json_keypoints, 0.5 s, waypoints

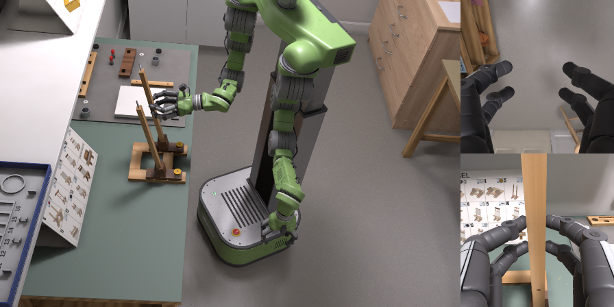R 484 -71 253, 88 -43 -20, -44 -90 -1, 16, tips 18 -16 145, 18 15 146, -18 15 146, -18 -16 146. L 241 504 44, 0 0 -100, -88 47 0, 59, tips 19 38 146, 18 -38 146, -18 -38 146, -18 38 146. Base. Camera 945 1208 1579, -36 -55 -76, -89 44 10
{"right": {"points": [377.9, -20.0, 276.6, 491.5, -55.2, 252.8, 476.0, -87.2, 252.6], "thumb": [18.3, -16.5, 145.4], "index": [18.4, 15.1, 145.6], "middle": [-18.4, 15.1, 145.7], "ring": [-18.4, -16.5, 145.7]}, "left": {"points": [241.2, 504.2, 163.9, 205.8, 522.4, 44.0, 276.0, 485.1, 43.9], "thumb": [18.8, 37.7, 146.4], "index": [18.4, -37.8, 146.4], "middle": [-18.4, -38.3, 146.4], "ring": [-18.4, 37.6, 146.3]}, "base": [0.0, 0.0, 0.000]}

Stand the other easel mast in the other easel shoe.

{"right": {"points": [371.0, -16.2, 241.7, 481.3, -58.2, 217.5, 472.2, -77.0, 217.7], "thumb": [18.3, 5.9, 134.4], "index": [18.4, -16.4, 129.1], "middle": [-18.4, -17.0, 127.7], "ring": [-18.4, 16.4, 127.5]}, "left": {"points": [241.3, 504.2, 163.8, 205.6, 522.5, 43.9, 276.3, 485.1, 43.8], "thumb": [18.8, 37.9, 146.5], "index": [18.4, -38.6, 146.5], "middle": [-18.4, -38.7, 146.5], "ring": [-18.4, 38.3, 146.5]}, "base": [0.1, -0.1, 0.000]}
